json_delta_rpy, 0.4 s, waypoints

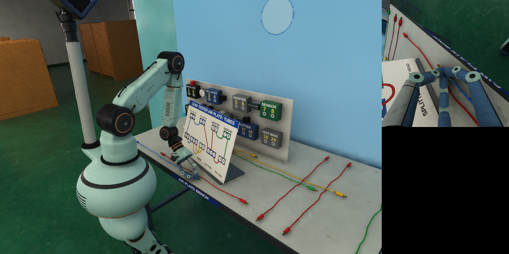R 267 -141 16, 0 -71 -71, 0 71 -71, 6, tips 0 -12 147, 10 2 144, -10 1 145. Base. Camera -376 -929 738, 58 71 -41, 75 -66 -7

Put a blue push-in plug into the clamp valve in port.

{"arm": {"position": {"x": 0.0, "y": 0.2, "z": 2.8}, "grip": 0.00, "thumb": {"thumb_x": 0.0, "thumb_y": 0.3, "thumb_z": -0.1}, "index": {"index_x": -10.4, "index_y": 0.4, "index_z": -4.5}, "middle": {"middle_x": 9.0, "middle_y": 0.8, "middle_z": -4.0}}, "base": {"forward": -0.1, "left": -0.1, "turn_left": 0.0}}
